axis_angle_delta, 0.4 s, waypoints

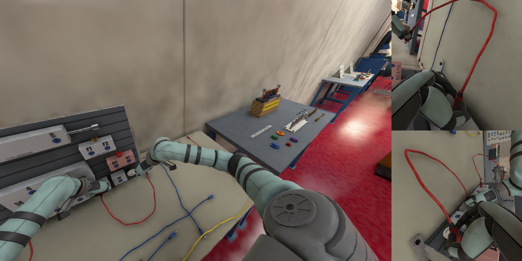R 548 -129 132, 58 -15 -80, 1 98 -17, 2, tips 17 28 91, 15 48 92, 6 38 53. L 599 63 61, 40 15 -90, 2 98 18, 3, tips 17 -28 90, 15 -49 92, 6 -38 53. Base. Head -38 31. Camera 104 -56 639, 64 -52 -57, -61 -79 5

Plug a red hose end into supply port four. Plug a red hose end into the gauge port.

right position: 0.1 0.0 -0.1; rotation: -0.41 0.91 -0.08 0.1; gripper: 0.0; thumb: 0.0 1.3 -0.7; index: 0.3 -1.3 -0.8; middle: 0.0 0.0 0.0
left position: 0.0 0.0 0.0; rotation: -0.65 -0.43 0.63 0.2; gripper: 0.9; thumb: -0.2 0.5 0.0; index: 0.0 -0.6 0.0; middle: 0.0 0.1 0.2
base: 0.0 0.0 0.0
